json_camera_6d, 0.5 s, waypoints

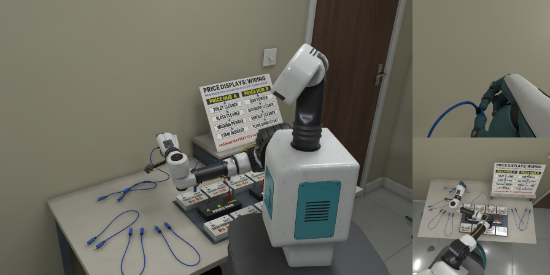R -178 37 1579, -19 18 97, -29 -95 12, 2, tips 18 35 107, 19 57 108, 6 46 62, -10 43 56, -23 42 51. Base. Camera 899, 2 -91 -42
{"arm": {"position": [-0.178, 0.037, 1.579], "rotation": [-0.938, 0.259, -0.229, -0.291, -0.949, 0.122], "gripper": 0.002, "thumb": [0.018, 0.035, 0.107], "index": [0.019, 0.057, 0.108], "middle": [0.006, 0.046, 0.062], "ring": [-0.010, 0.043, 0.056], "little": [-0.023, 0.042, 0.051]}, "base": [0.000, 0.000, 0.000]}

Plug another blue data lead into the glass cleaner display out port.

{"arm": {"position": [-0.199, 0.067, 1.571], "rotation": [-0.911, 0.146, -0.386, -0.258, -0.931, 0.257], "gripper": 0.000, "thumb": [0.019, 0.043, 0.102], "index": [0.020, 0.049, 0.103], "middle": [0.006, 0.046, 0.062], "ring": [-0.010, 0.044, 0.056], "little": [-0.021, 0.042, 0.051]}, "base": [0.000, 0.000, 0.000]}
